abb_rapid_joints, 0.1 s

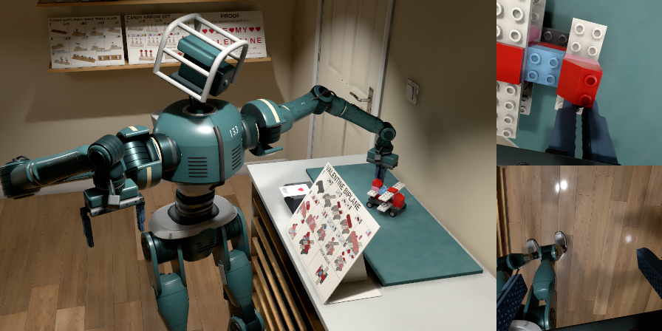R joints 135 80 -103 114 -69 114 -141, 330 -380 417, 0 0 -100, -2 -100 0, 110. L joints 84 113 -119 60 112 -62 -132, 71 761 107, 1 0 -100, -96 -29 -1, 8. Torso joints 471. Base. Camera 1366 -686 1136, -75 48 -46, 53 85 1
T_ROB_R: MoveAbsJ [134.6,80.0,-103.3,114.2,-69.5,114.4,-141.3], vmax, fine, tool0;
T_ROB_R: g_MoveTo 110.0;
T_ROB_L: MoveAbsJ [83.8,112.7,-118.6,59.6,111.8,-62.3,-132.1], vmax, fine, tool0;
T_ROB_L: g_MoveTo 7.9;
Set_torso [471.2];
Set_base [0.0,0.0,0.0];

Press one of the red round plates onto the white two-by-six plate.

T_ROB_L: MoveAbsJ [84.2,112.6,-119.4,59.5,112.1,-61.8,-132.2], vmax, fine, tool0;
T_ROB_L: g_MoveTo 0.0;
Set_base [0.0,-0.1,0.0];
